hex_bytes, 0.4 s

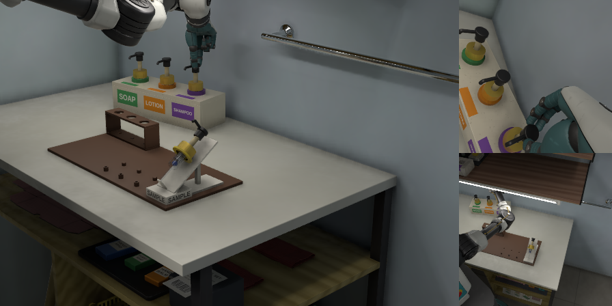R -90 498 2016, 0 100 0, 7 0 100, 17, tips 15 31 124, 24 63 125, 6 63 125, -10 42 56, -22 42 51. Base. Camera 1469, 0 35 94, 100 0 0

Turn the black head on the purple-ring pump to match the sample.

7FF8078048018036B6FA68008008008008008008008008007FD8107F8800800800800800800
